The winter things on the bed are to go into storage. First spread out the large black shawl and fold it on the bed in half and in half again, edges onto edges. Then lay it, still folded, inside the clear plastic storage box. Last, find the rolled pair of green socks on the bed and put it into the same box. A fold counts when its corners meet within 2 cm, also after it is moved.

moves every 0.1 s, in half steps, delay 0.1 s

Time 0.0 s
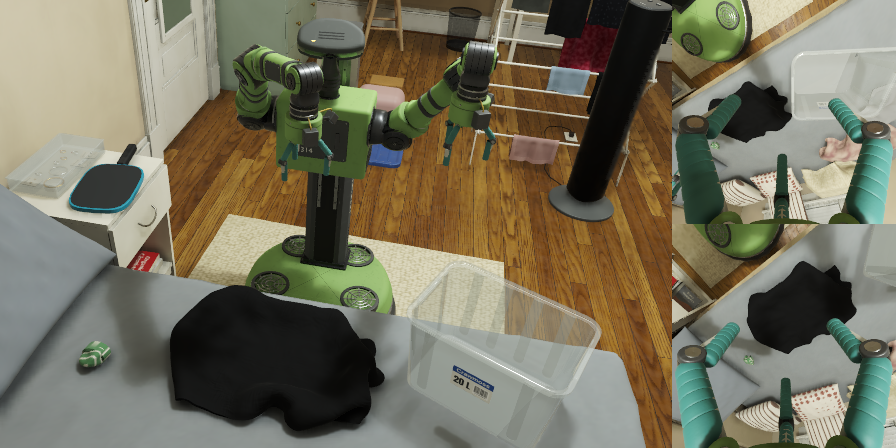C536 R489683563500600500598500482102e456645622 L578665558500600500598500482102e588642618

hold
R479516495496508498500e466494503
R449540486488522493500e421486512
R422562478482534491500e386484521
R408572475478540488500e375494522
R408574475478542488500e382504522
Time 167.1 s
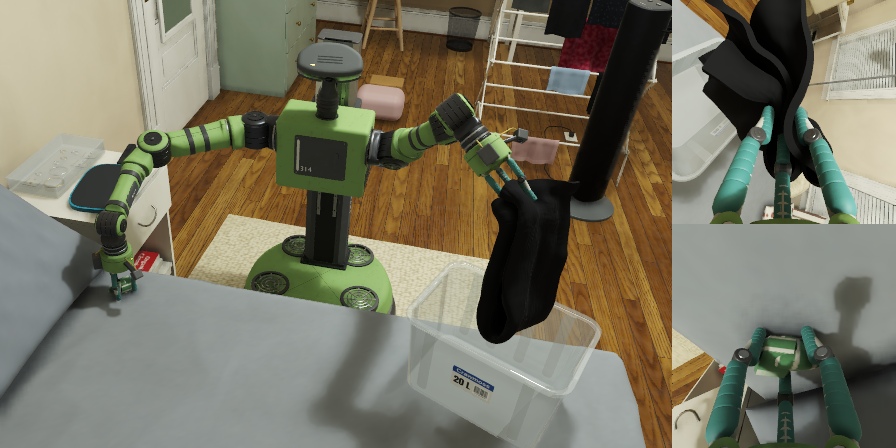C536 R365799580500600500483500401048e380720645 L604663511563555445550417475027e579667601

hold
hold
L498498501497498502500
hold
hold
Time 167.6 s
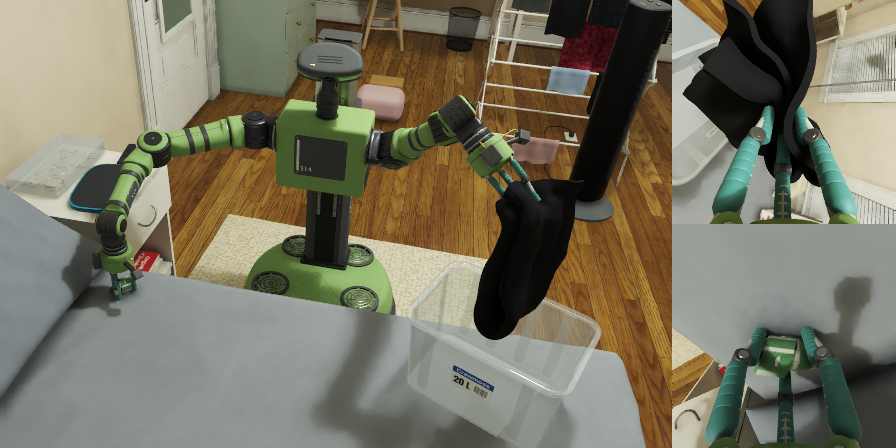C536 R365799580500600500483500401048e380720645 L604663511563554445550417476027e579667601

hold
L500498500497498499500
hold
hold
hold
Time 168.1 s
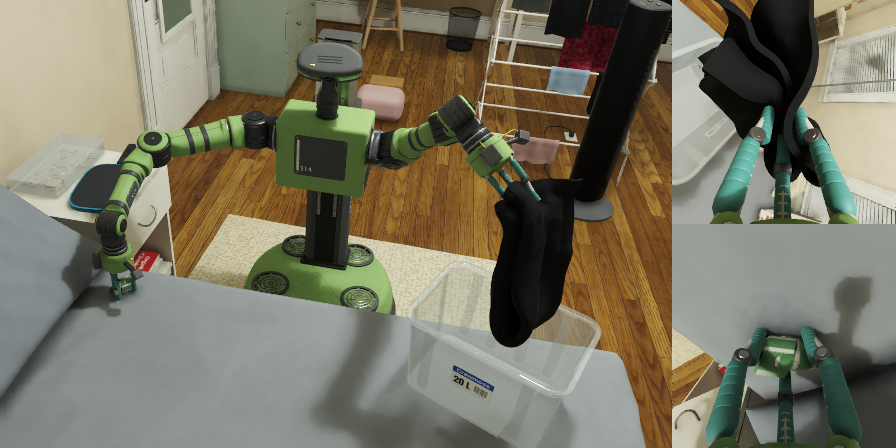C536 R365799580500600500484500401048e380720645 L604663510564554445550417476027e579667601

L501498502
hold
hold
hold
hold
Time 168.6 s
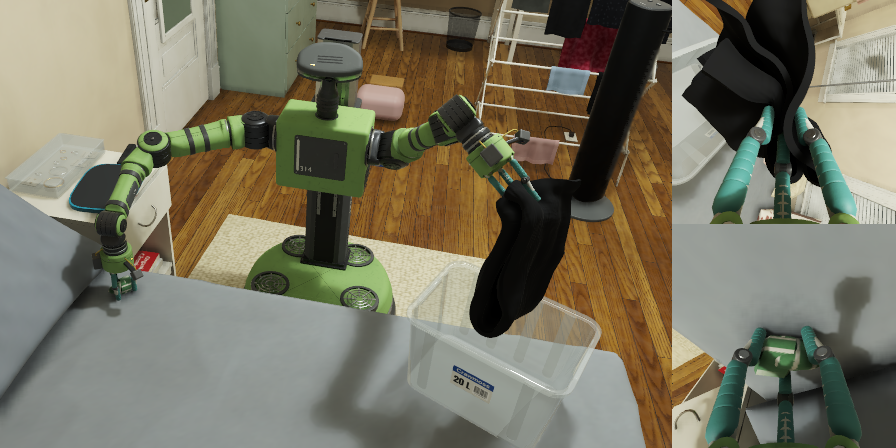C536 R365799580500600500483500401048e380720645 L604663511564554445550417476027e579667601

hold
hold
hold
hold
hold
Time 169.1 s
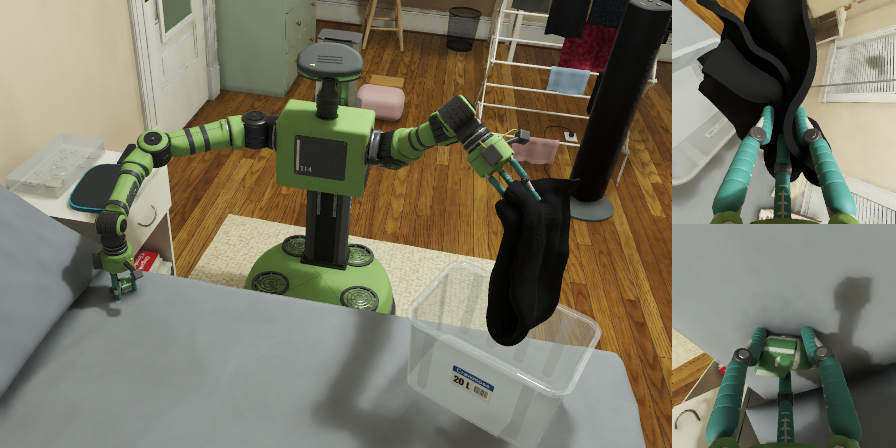C536 R365799580500600500483500401047e380720645 L604663511564554445550417476027e579667601

hold
hold
hold
hold
hold
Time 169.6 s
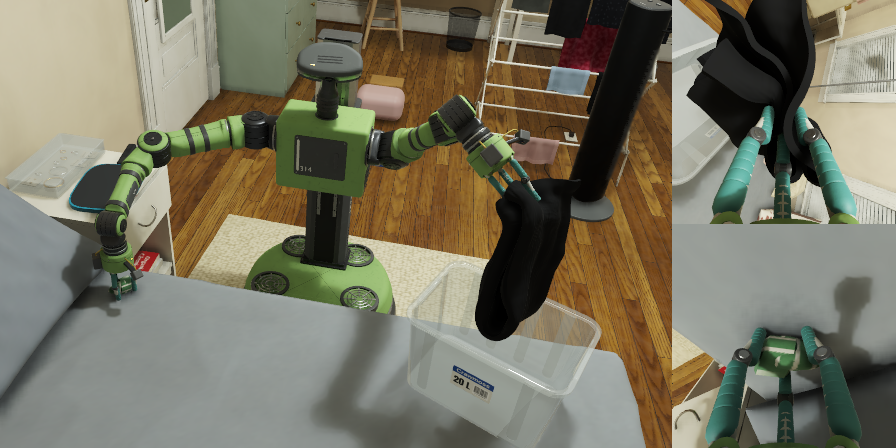C536 R365799580500600500483500401047e380720645 L604663511564554445550417476027e579667601

hold
hold
hold
hold
hold
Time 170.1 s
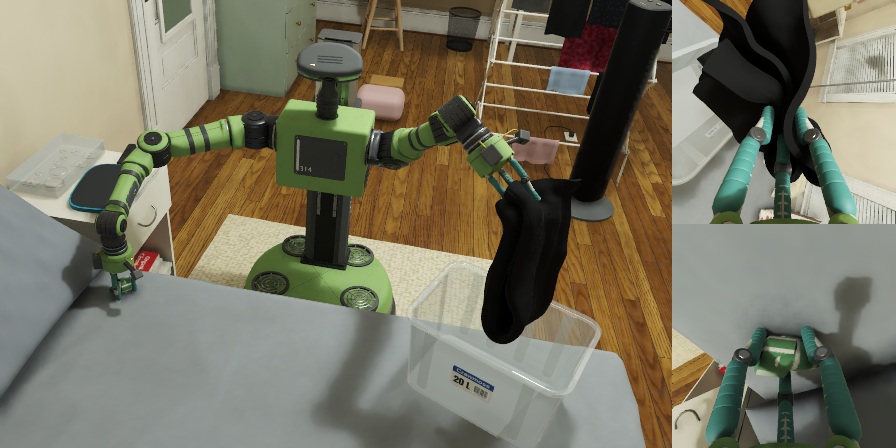C536 R365799580500600500483500401047e380720645 L604663511564554445550417476027e579667601

hold
hold
hold
hold
hold
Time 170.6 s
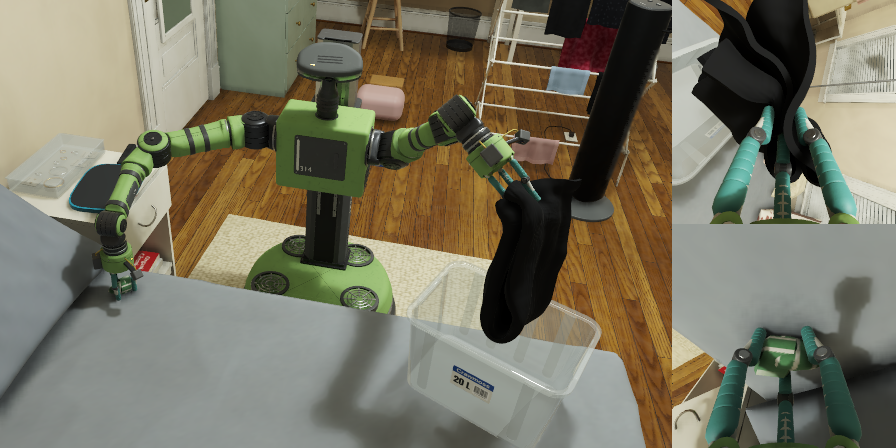C536 R365799580500600500483500401047e380720645 L604663511564554445550417476027e579667601

hold
hold
hold
hold
hold
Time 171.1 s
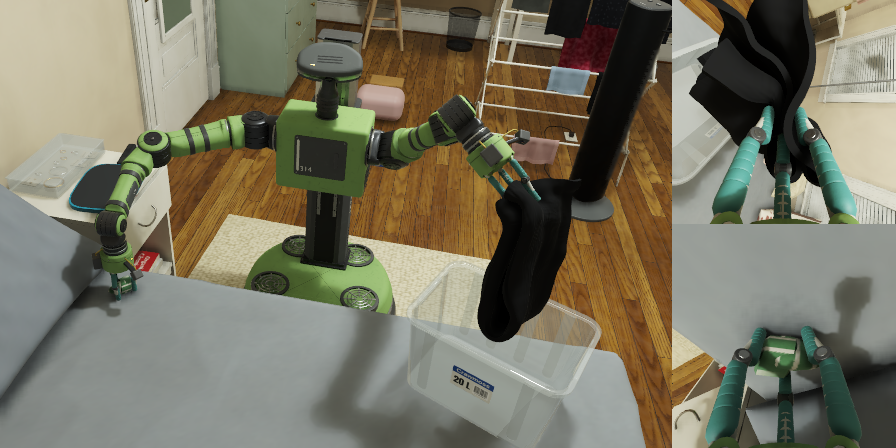C536 R365799580500600500483500401047e380720645 L604663511564554445550417476027e579667601

hold
hold
hold
hold
hold
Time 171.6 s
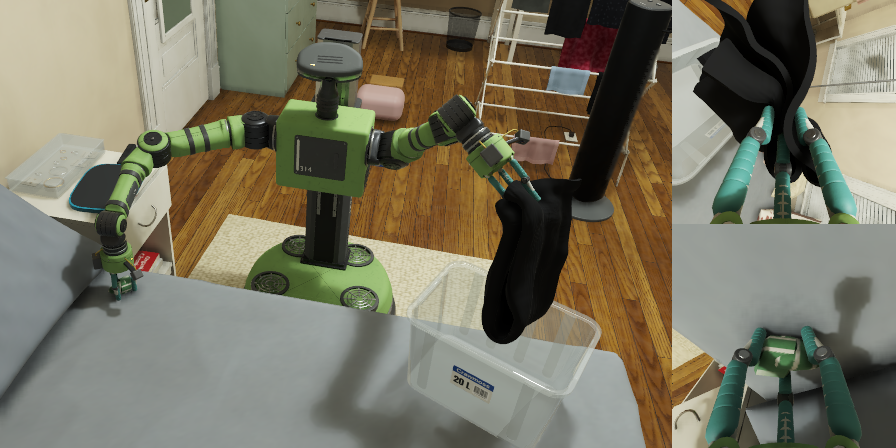C536 R365799580500600500483500401047e380720645 L604663511564554445550417476027e579667601

hold
hold
hold
hold
R518462509 L511508512502496503500
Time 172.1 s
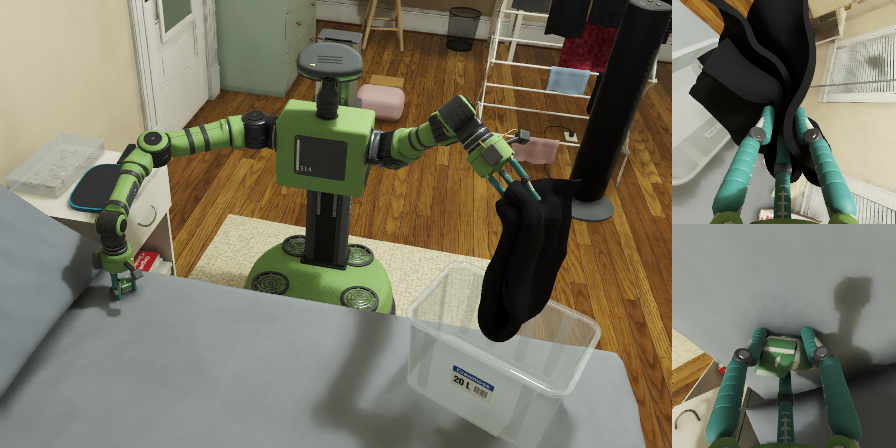C536 R365799580500600500483500401047e380720645 L604663511564554445550417476027e579667601

R538426518 L522518526509494506500
R566410516 L532526536513494508500
R586424510 L537530540514494510500
R606458493499500498500 L531540532513496508500
R620482482e508486483 L528550520513496508500
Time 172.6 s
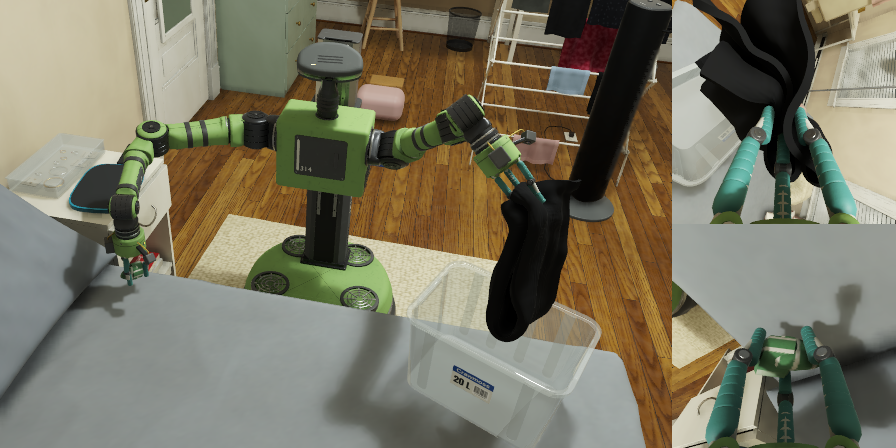C536 R378785582499600499483499401047e378715651 L610668517563561452554421471027e586668604

R632496474496500498500e513488462 L526566507510496508500
R637500471 L526580492510498508500
R637502468 L524592482507500507500
R636502469497500499500 L522596475e532536493
R636502469496500498500 L519596471
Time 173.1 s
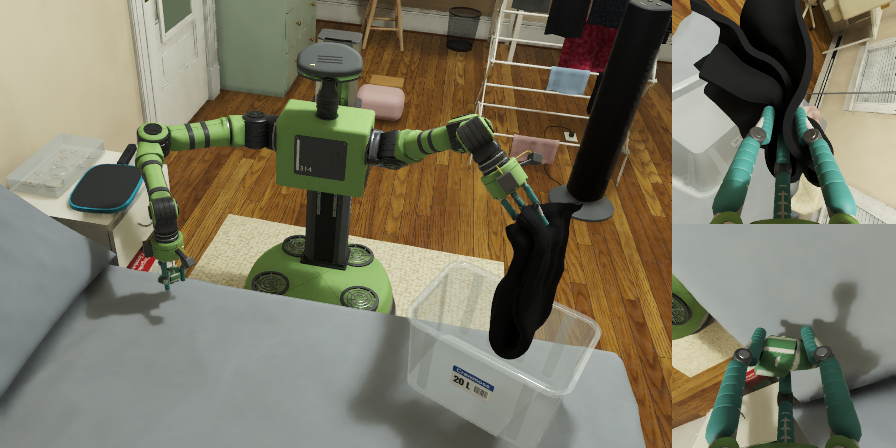C536 R407784575500600498483498401047e382714641 L616685515561567456558426467027e593675603

R637502471 L518596466
R637502471496500498500 L515592461
R637504471e559496419 L516590456499500498500
R636502469496500498500 L512588453498500497500
R636502469496500498500 L512584453
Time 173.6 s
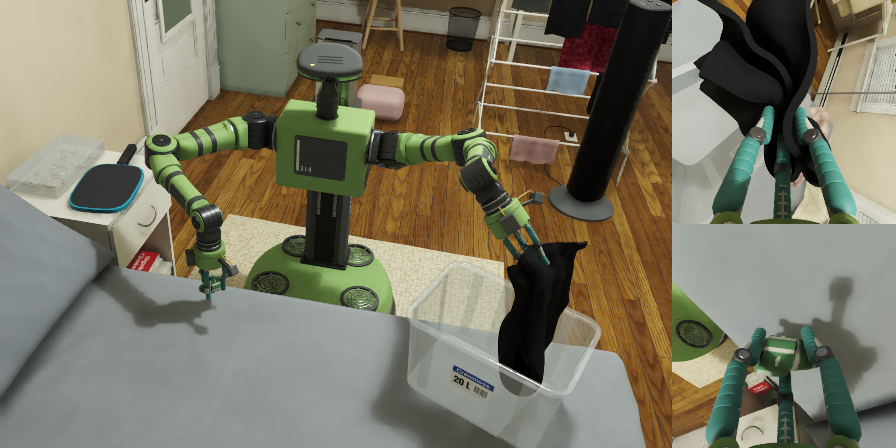C536 R436785569500600495483495402047e393713625 L619705507561566456557425467027e595683599

R636502469 L509582453496500498500
R636504469497500499500 L506576452
R634504470496500501500 L503574455
R631504472494500499500 L503570457
R619510476 L500566464
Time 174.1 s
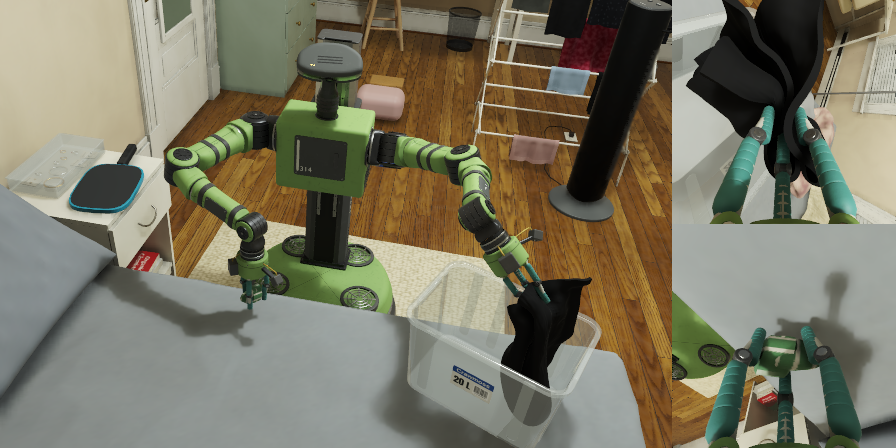C536 R465786562501600493483493402047e411715609 L621722497562565456556424468027e591692592

R602518480 L500560471
R581530484e571516469 L498548479
R566538487e558516478 L498534487
R554542490 Le495510496
R546540493
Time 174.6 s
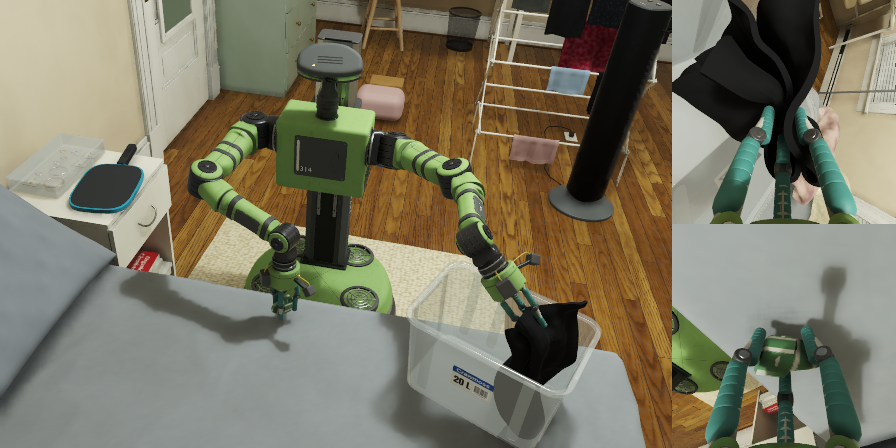C536 R483792558501600492483492402047e426718602 L620732493562565455556424468027e587699588

R536530493
R527524497 L499500503500500500500
R515514497
L500500500
hold
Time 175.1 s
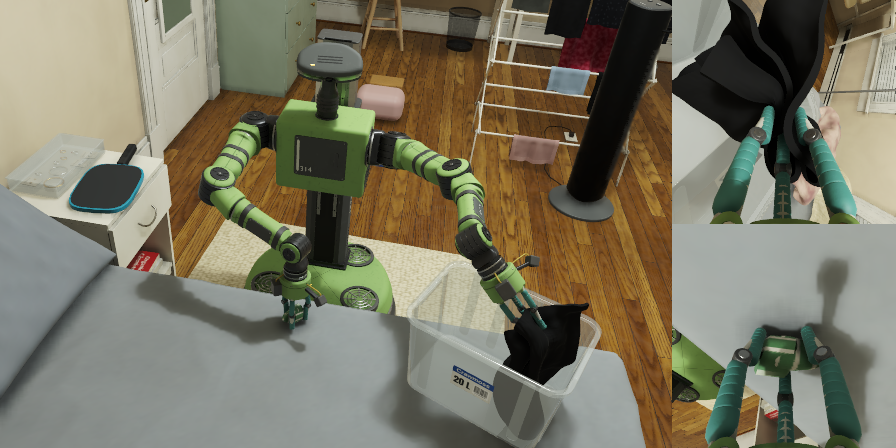C536 R488797557501600492483492402047e432721600 L620732493562565455556424468027e587698588

hold
hold
hold
hold
hold
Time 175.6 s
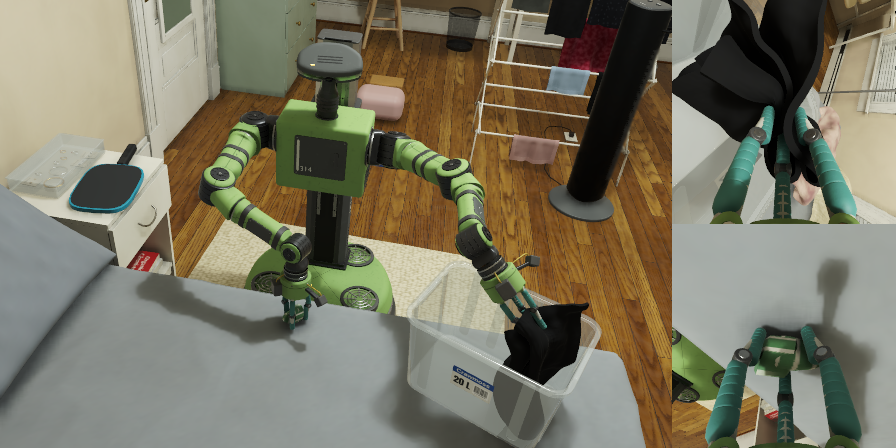C536 R488797557501600492483492402047e432721600 L620732493562565455556424468027e587698588

hold
hold
hold
hold
hold
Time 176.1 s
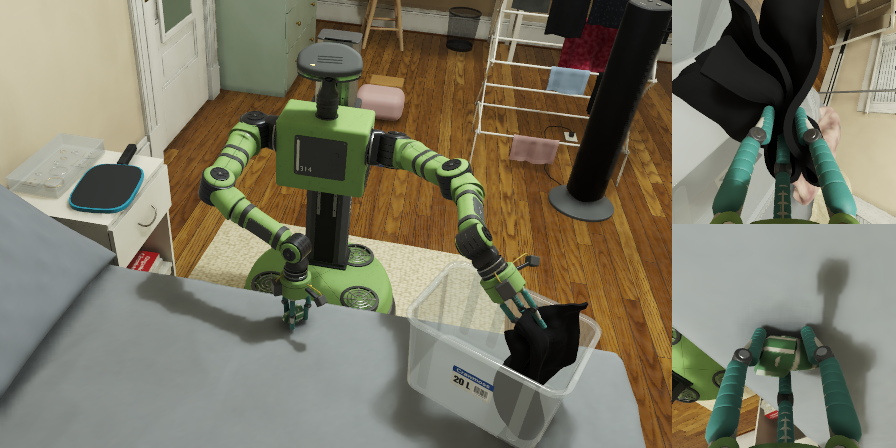C536 R488797557501600492483492402047e432721600 L620732493562565455556424468027e587698588

hold
hold
R500500500
R500500500500500500516 L506498494495500496500
L519494482487502487500
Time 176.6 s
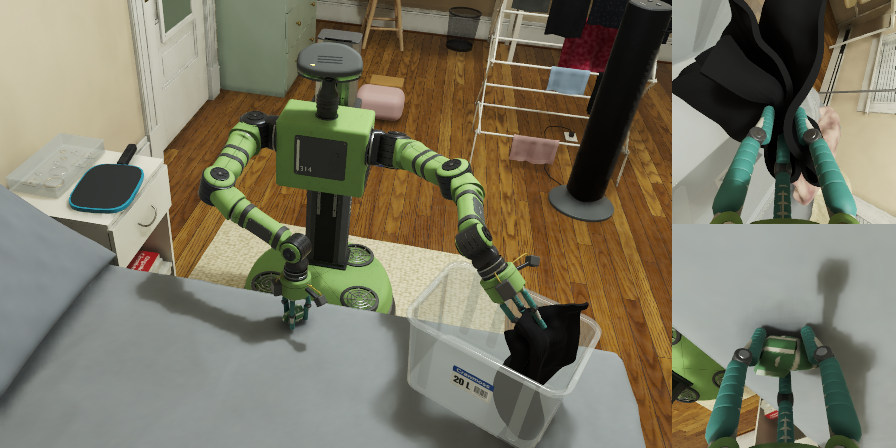C536 R488797557501600492483492402049e432721600 L620732492562564455556423468027e587698588

R500500500500500500540 L533492470477504480500
R500500500500500500528 L540492466473504477500
R498484501 L535498467474504479500
R494446506 L525510476483502485500
R486410512 L510526486491502494500
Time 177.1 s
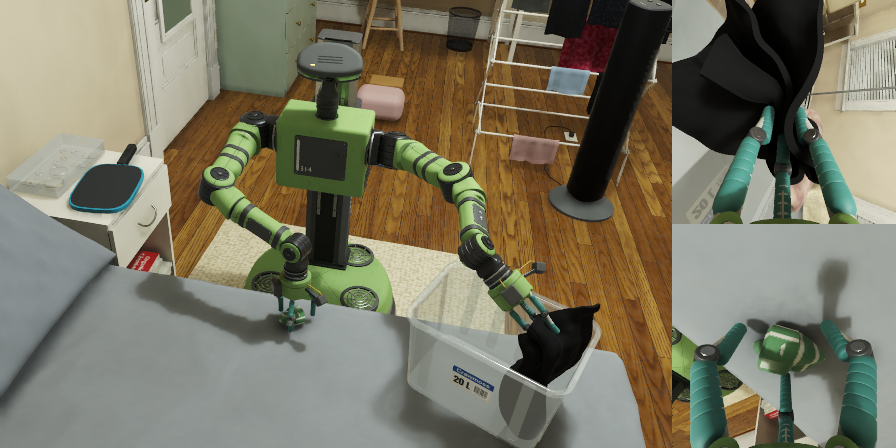C536 R488794557501600492483492402090e431719601 L627732486568548445545413479027e588702588

R470398520 L494540499499500503500
R448410530 L481548511508500512500
R424432541501500502500 L469550518514498514500
R406450551 L461548524519498518500
R394460557 L456546527522496519500
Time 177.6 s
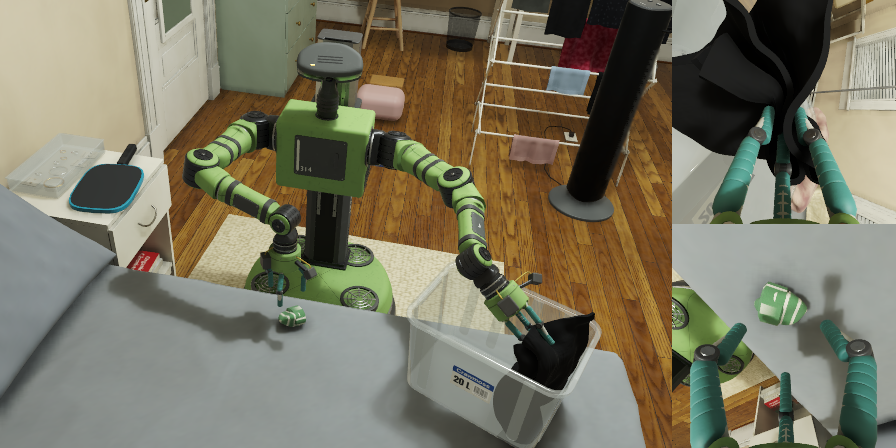C536 R476776564501600491483491402090e417709606 L624741488565555448550417474027e589704588

R388466559501500502500 L459540525522496519500
R388468559 L467530522518498517500
R386468560501500504500 L477520516512498511500
R388468559 L488510511507500507500
R388468559
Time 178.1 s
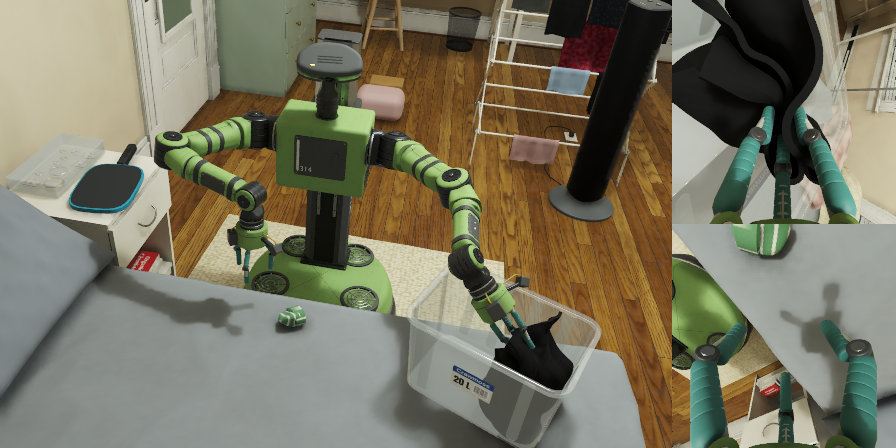C536 R453769577500600491483491402090e396705622 L617747492560567457558426466027e587705587

R393470555
R404472550 L500500500
R425478539
R447486526502500503500 L500500500501502502500
R471494515
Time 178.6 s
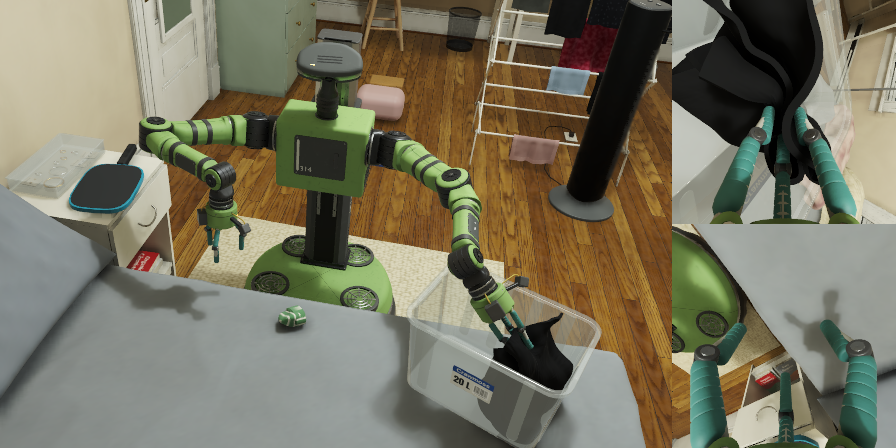C536 R434763587499600491483491402090e383705640 L617747493560568457559427466027e588705587

R489498505501500502500
L500500500501500502500
R500500500
hold
hold
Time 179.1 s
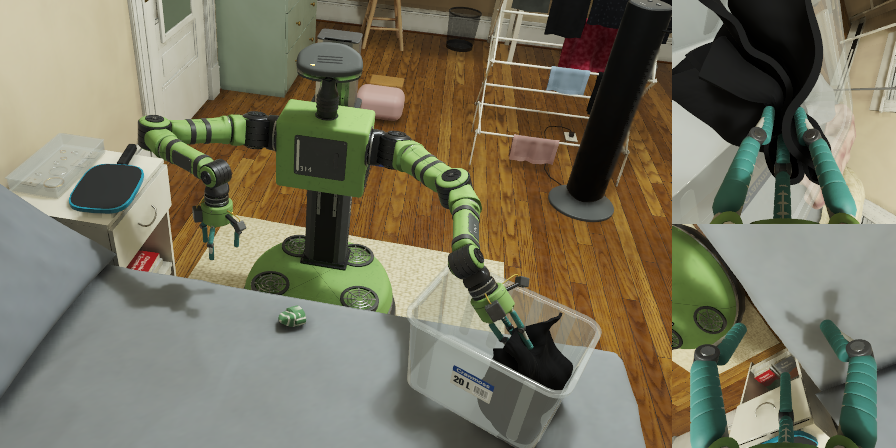C536 R433763588499600491484491402090e383705641 L617747493559568457559427465026e587705587

L483504514508500512500
L464508529515502522500
L450510541520502530500
L446512546523502530500
L446518546523500530500
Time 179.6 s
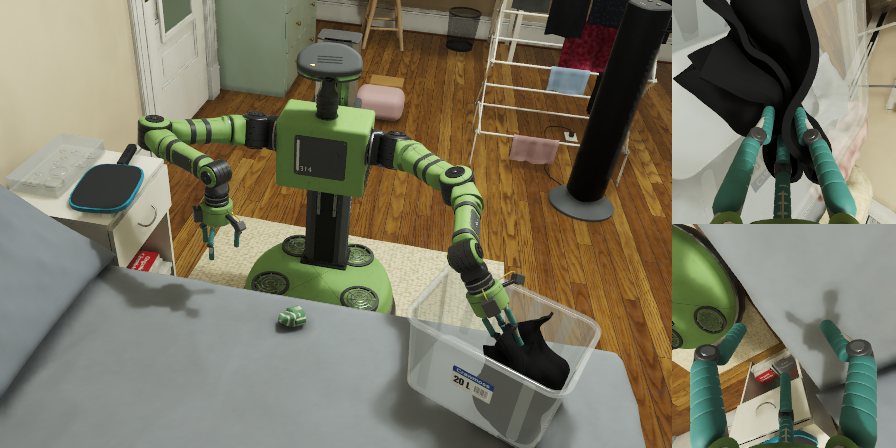C536 R433763588498600491483491402090e383705641 L610749498550579464567439459026e590703588

L450524543523500530500
L453528541519500528500
L457530536518500527500
L465528531515500522500
L476520521511500517500
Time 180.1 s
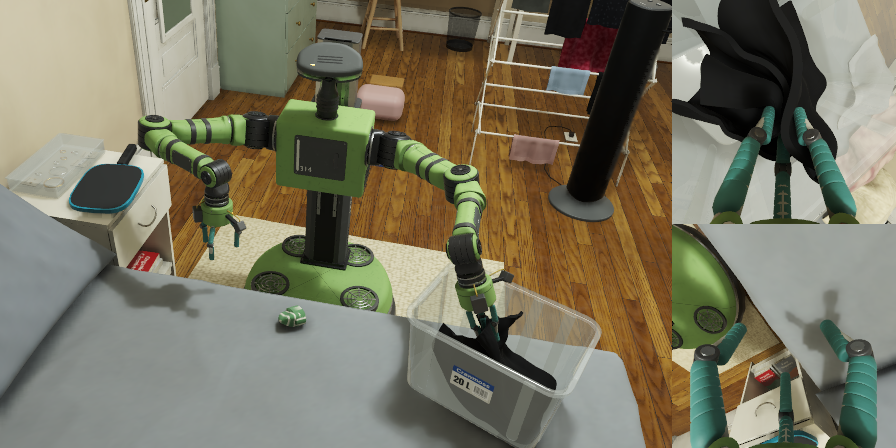C536 R433763588499600491483491402090e383705641 L601754506534591475577458452026e592703590

L486512512
hold
hold
L498500501501500502500
hold
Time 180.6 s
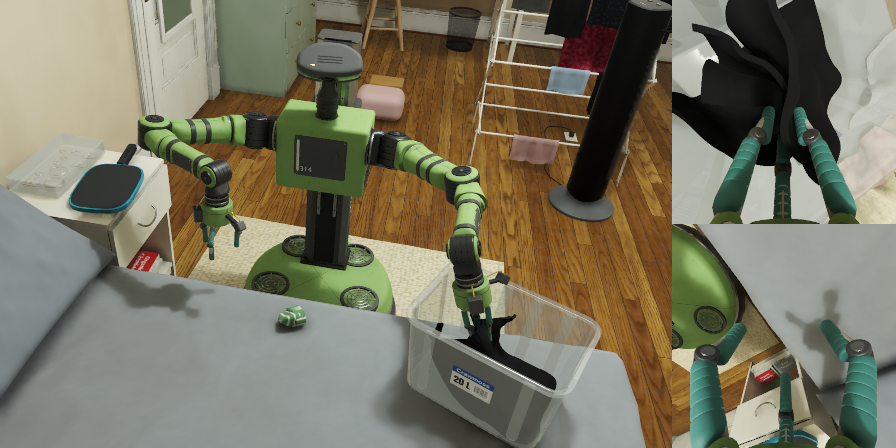C536 R433763588499600491484491402090e383705641 L599756508530593478579462451026e593704590

hold
hold
hold
hold
hold
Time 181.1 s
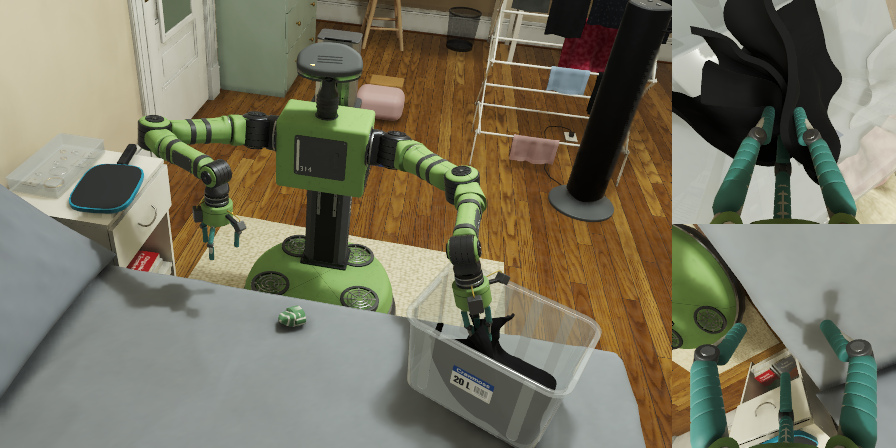C536 R433763588499600491483491402090e383705641 L599756508530593478579463451026e593704590

hold
hold
hold
L490520507504500507500
L477540513508500512500
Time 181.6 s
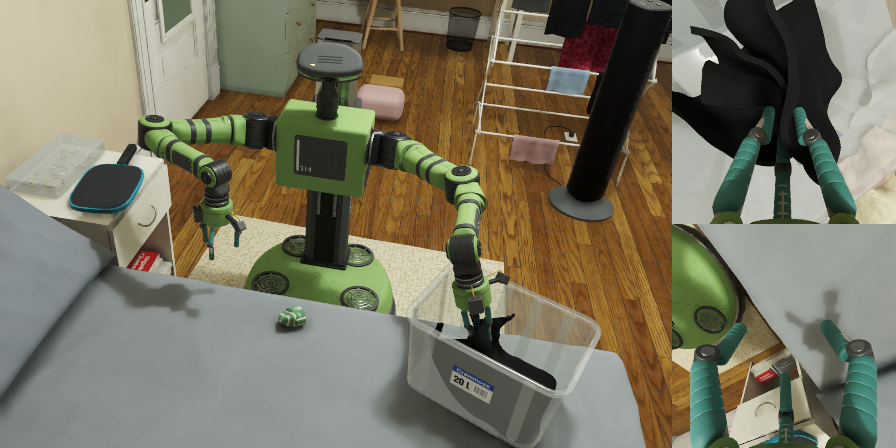C536 R433763588499600491483491402090e383705641 L598756508530593478579463451026e593704590

L469556518511500517500
L466560518512500518500
L469558518512500518500
L471558517511500517500
L472556516510500515500
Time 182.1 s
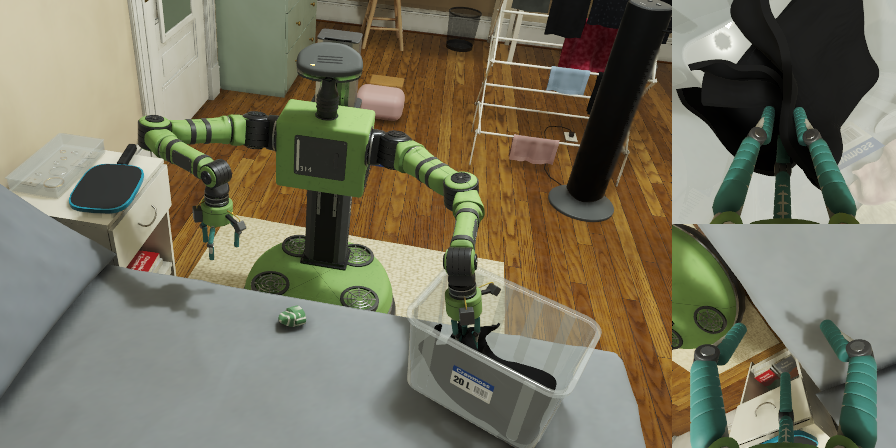C536 R433763588499600491483491402090e383705641 L592768512520597486582476448026e592709589

L476554514509500513500
L477552513509500513500
L479548512508500512500e492516496
L484538508506500508490
L488528508504500507500
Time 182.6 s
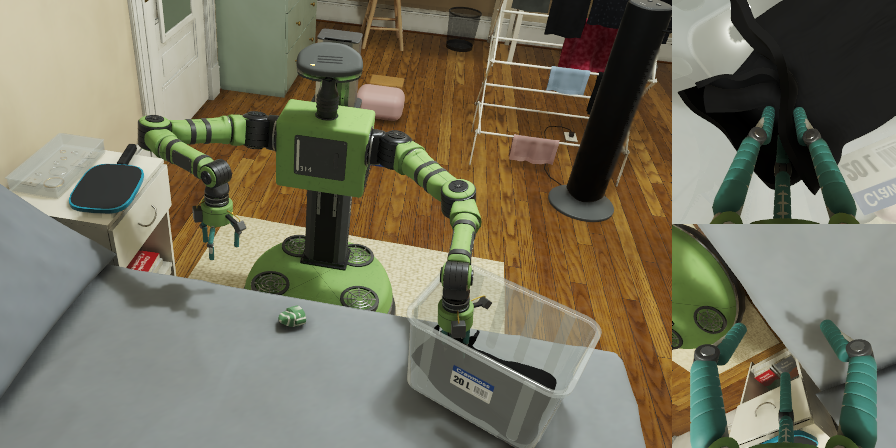C536 R433763588498600491483491402090e383705641 L587779515512599492584485447026e591714588

hold
L498508504
hold
hold
hold
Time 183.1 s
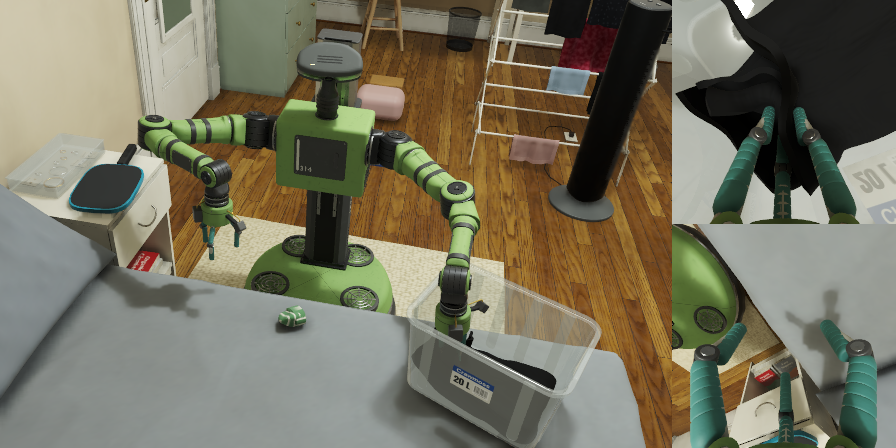C536 R433763588499600491483491402090e383705641 L586781515511599493584487447026e591714588

hold
L502510503502500503500
L502520506503500505500
L504530509504500507500
L504532509503500508500
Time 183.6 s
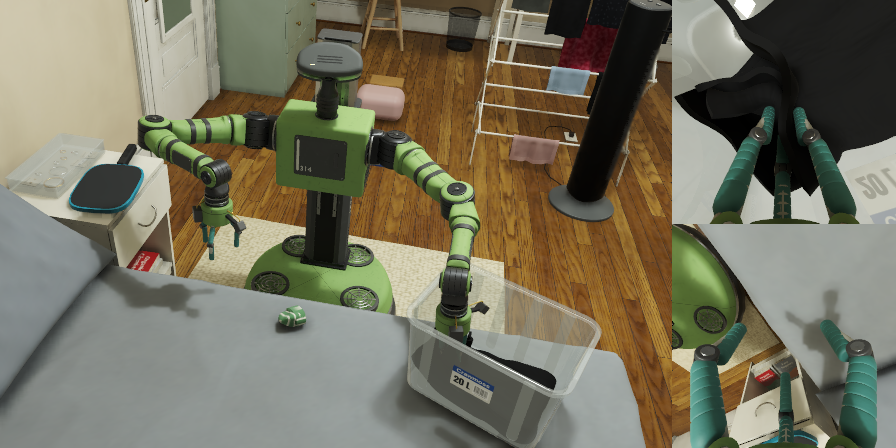C536 R433763588499600491483491402090e383705641 L587783516510599494584488447026e591716588

L504534509503500508500
L504532509504500507500
L503524508
hold
L501510504502500503500
